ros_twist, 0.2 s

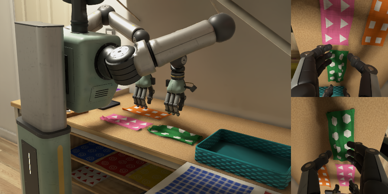R 453 -164 905, 7 1 -100, -99 -16 -7, 39, tips 0 -29 145, 23 28 146, 0 28 147, -23 28 147. L 419 4 903, 7 2 -100, 98 16 8, 40, tips 0 30 145, 23 -28 147, 0 -28 147, -23 -28 147. Base. Camera -652 -1061 1373, 68 68 -28, 71 -70 3

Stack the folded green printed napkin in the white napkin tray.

right_twist: {linear: {x: 0.001, y: 0.002, z: 0.000}, angular: {x: 0.00, y: 0.00, z: 0.00}}
right_gripper: {position: 0.040}
right_thumb: {thumb_x: 0.000, thumb_y: 0.000, thumb_z: 0.000}
right_index: {index_x: 0.000, index_y: 0.000, index_z: 0.000}
right_middle: {middle_x: 0.000, middle_y: 0.000, middle_z: 0.000}
right_ring: {ring_x: 0.000, ring_y: 0.000, ring_z: 0.000}
left_twist: {linear: {x: 0.001, y: 0.002, z: 0.000}, angular: {x: 0.00, y: 0.00, z: 0.00}}
left_gripper: {position: 0.040}
left_thumb: {thumb_x: 0.000, thumb_y: 0.000, thumb_z: 0.000}
left_index: {index_x: 0.000, index_y: 0.000, index_z: 0.000}
left_middle: {middle_x: 0.000, middle_y: 0.000, middle_z: 0.000}
left_ring: {ring_x: 0.000, ring_y: 0.000, ring_z: 0.000}
cmd_vel: {linear: {x: -0.017, y: -0.151}, angular: {z: -0.09}}
